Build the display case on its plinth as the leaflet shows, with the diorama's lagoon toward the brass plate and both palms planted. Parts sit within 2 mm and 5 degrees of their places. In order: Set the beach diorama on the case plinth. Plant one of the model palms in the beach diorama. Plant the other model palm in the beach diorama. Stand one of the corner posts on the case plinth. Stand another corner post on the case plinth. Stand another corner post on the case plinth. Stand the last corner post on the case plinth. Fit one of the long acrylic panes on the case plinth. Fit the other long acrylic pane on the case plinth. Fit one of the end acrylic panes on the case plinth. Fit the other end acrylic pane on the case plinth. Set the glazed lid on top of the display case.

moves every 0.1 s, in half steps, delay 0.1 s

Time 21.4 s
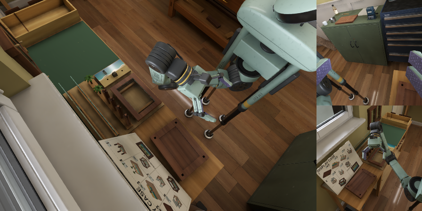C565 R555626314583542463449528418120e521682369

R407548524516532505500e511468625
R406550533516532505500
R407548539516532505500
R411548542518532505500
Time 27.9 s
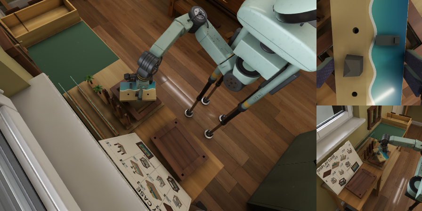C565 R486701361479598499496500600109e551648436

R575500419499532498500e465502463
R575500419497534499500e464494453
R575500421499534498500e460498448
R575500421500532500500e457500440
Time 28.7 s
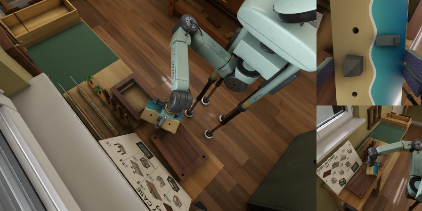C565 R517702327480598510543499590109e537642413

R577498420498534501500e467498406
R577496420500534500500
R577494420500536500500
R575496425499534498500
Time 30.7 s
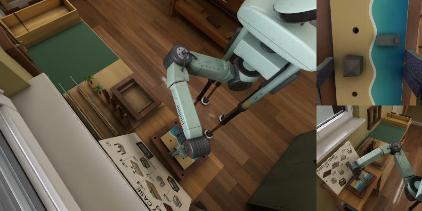C565 R539712293494598518579494561109e527644371

R490502503499500503500
R496504501500500506500
R501510502499500511500
R501514502499500511500
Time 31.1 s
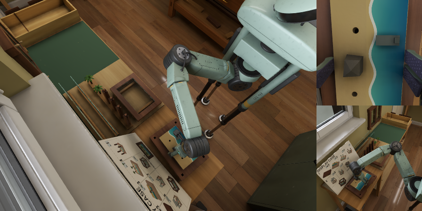C565 R538713293492598518579496561109e527644371

R501510502498500507500
hold
R500502500500500500500
hold
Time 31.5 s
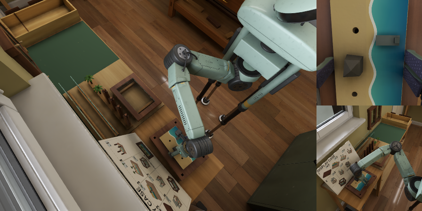C565 R538715294487598517579500561109e527643371

R500498500
hold
hold
hold
R500500500500500500511
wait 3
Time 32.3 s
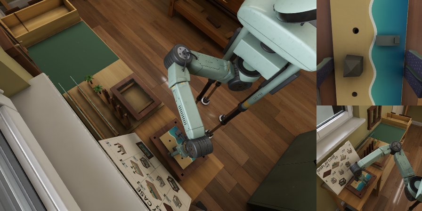C565 R538715294487598517579500561116e527643371

hold
R495484504
R488466508501496502500
R466458526503490503500
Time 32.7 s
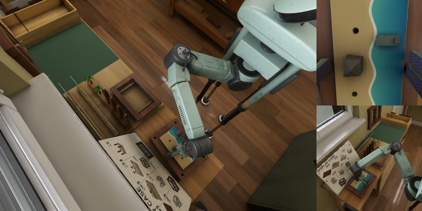C565 R538714294487598517579500561120e527643371

R441466544505482503500
R422474559506476504500
R416478565506472506500
R414478572506472506500
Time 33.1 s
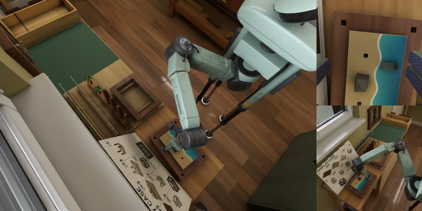C565 R527706302483597518572500570120e529640381

R417480573504472507500e513504578
R418482577504472507500e516508581
R419482581504472507500
R424484582504472507500
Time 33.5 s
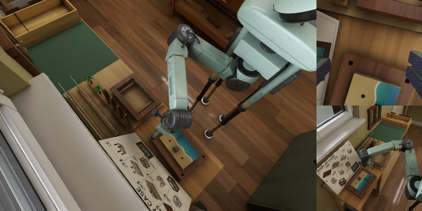C565 R509702317475595516555500583120e532640398

R427486585505472509500e522524581
R432490589505472509500e521542584
R435492593502474508500e528544586
R441494597502474508500
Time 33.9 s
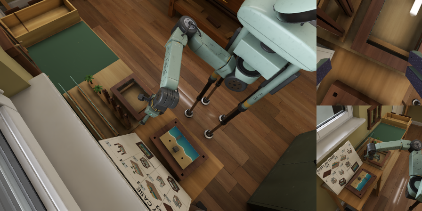C565 R494699335467593513537500593120e536645415

R445494596502474508500
R441496595503474510500
R431494592503472510500
R423494580502472508500
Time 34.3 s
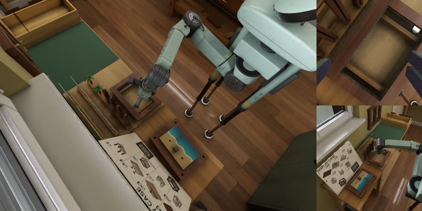C565 R483698353461592508521500598120e546651432

R415494570501472508500
R406494560501472508500
R398494554499472511500
R394492543499472511500
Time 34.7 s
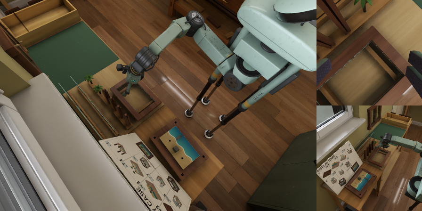C565 R464696371454589499498500600120e550657439

R395492532499472509500
R390492525499474509500
R390492519499476509500
R391492514499476509500
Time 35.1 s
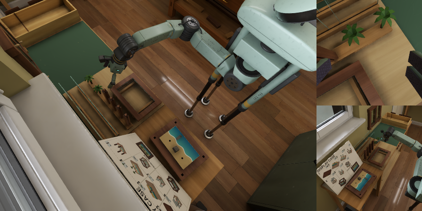C565 R441695380451586488478500598120e545662435

R396490509499476509500
R420494505498482507500
R442494502497488505500
R468496500499494504500
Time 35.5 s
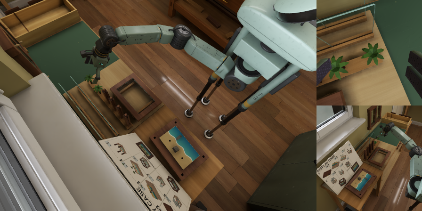C565 R421693383450584479462500593120e535665422

R486496496
hold
R499500496500500500500
hold
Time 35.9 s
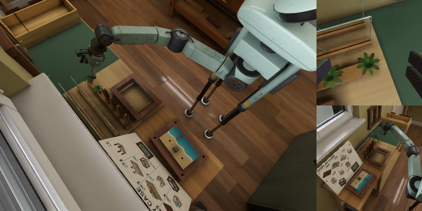C565 R416693383449583477459500591120e533665418

R500500500
R500500500500500500460
R502522499500500500460
R501550497500498500460
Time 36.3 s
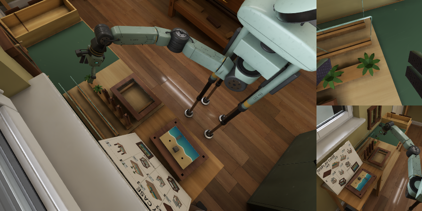C565 R416693383449583477459500591119e532665418

R499564498500498500460
R499556498500500500460
R501532497498500501466
R501514502500500500500
